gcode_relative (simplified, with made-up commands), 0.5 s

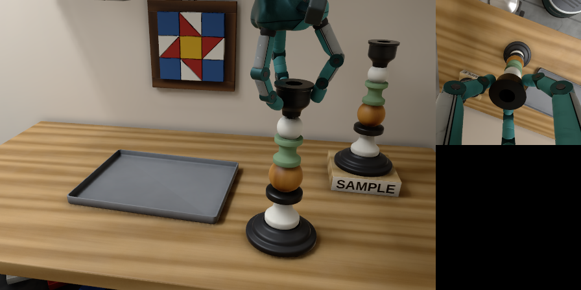R 667 -136 1097, 9 -12 -99, 2 99 -12, 47, tips 0 -32 153, 29 17 152, -26 15 152. Base. Camera 129 -210 1249, 87 30 -40, 33 -94 1

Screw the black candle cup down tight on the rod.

G91 G1 X-1.2 Y-0.5 Z0.4 A10.0 B-1.6 C43.2 S52.8
M100 (thumb) 0.0 -3.8 -0.4
M100 (index) 2.0 0.6 0.2
M100 (middle) -3.5 1.4 0.2
